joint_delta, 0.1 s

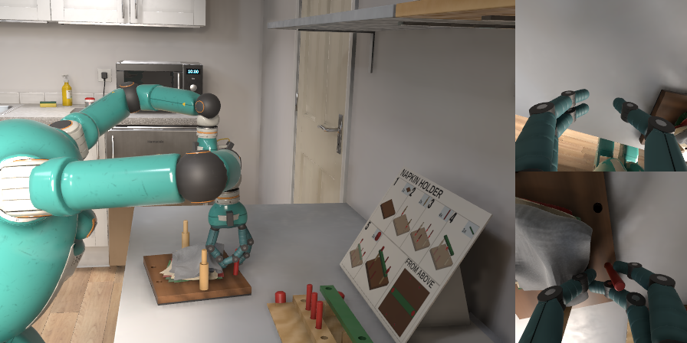R joints 119 53 -84 107 93 -81 81, 489 -66 53, 6 0 -100, 100 -1 6, 6, tips 0 -16 146, 12 25 145, -12 -10 135. L joints 128 90 -88 112 -72 88 -26, 471 290 144, -1 0 -100, 26 -97 0, 34, tips 0 26 146, 12 -25 147, -12 -25 146. Torso joints 360. Base. Camera 295 -1336 559, 19 96 -22, 98 -19 3

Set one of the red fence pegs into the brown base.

R500500500500500500500497t500503499i500498500m500502497 L500500500500500500500501t500500500i500500500m500500500
